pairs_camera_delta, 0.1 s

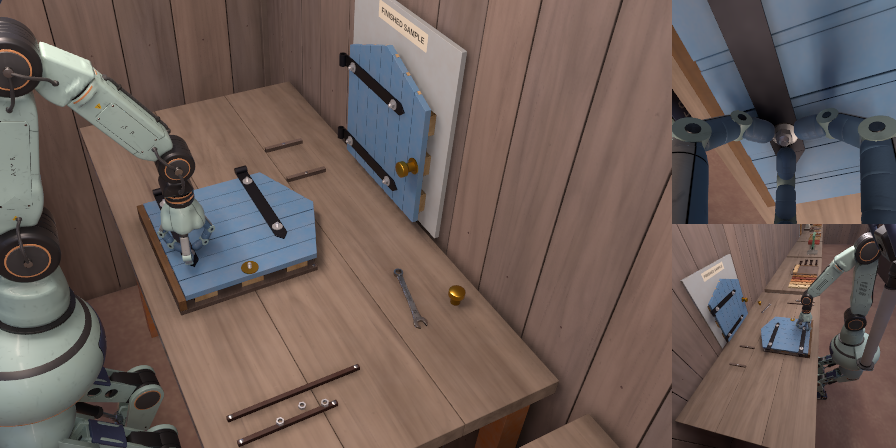R -323 64 1485, -2 76 65, 94 24 -25, 22, tips 0 -18 132, 18 8 132, -16 11 133. Base. Camera 1070, 2 -76 -65

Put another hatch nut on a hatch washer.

position x=+0 y=-1 z=-1 grip=+1 thumb thumb_x=+0 thumb_y=-1 thumb_z=+1 index index_x=-1 index_y=+1 index_z=+0 middle middle_x=+0 middle_y=-1 middle_z=+0 | base forward=+0 left=+0 turn_left=+0.0
